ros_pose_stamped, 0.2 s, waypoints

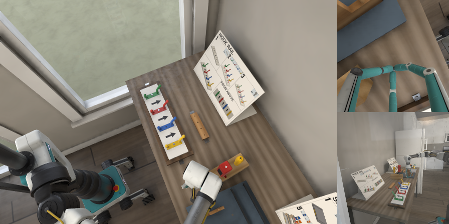R 523 -350 42, 1 0 -100, -37 93 0, 4, tips 0 -6 199, 9 5 199, -7 4 199. Base. Camera 429 -459 1176, 15 40 -90, 85 -51 -9
pose: {position: {x: 0.5235, y: -0.3496, z: 0.0423}, orientation: {x: -0.188, y: 0.982, z: -0.001, w: 0.003}}
gripper: {position: 0.0036}
thumb: {thumb_x: 0.0000, thumb_y: -0.0058, thumb_z: 0.1994}
index: {index_x: 0.0089, index_y: 0.0052, index_z: 0.1991}
middle: {middle_x: -0.0074, middle_y: 0.0042, middle_z: 0.1990}
base: {forward: 0.0000, left: 0.0000, turn_left: 0.000}

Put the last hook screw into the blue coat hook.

pose: {position: {x: 0.5231, y: -0.3505, z: 0.0574}, orientation: {x: -0.188, y: 0.982, z: -0.001, w: 0.002}}
gripper: {position: 0.0000}
thumb: {thumb_x: 0.0000, thumb_y: -0.0023, thumb_z: 0.1978}
index: {index_x: 0.0046, index_y: 0.0022, index_z: 0.1974}
middle: {middle_x: -0.0040, middle_y: 0.0020, middle_z: 0.1974}
base: {forward: 0.0000, left: -0.0001, turn_left: 0.000}
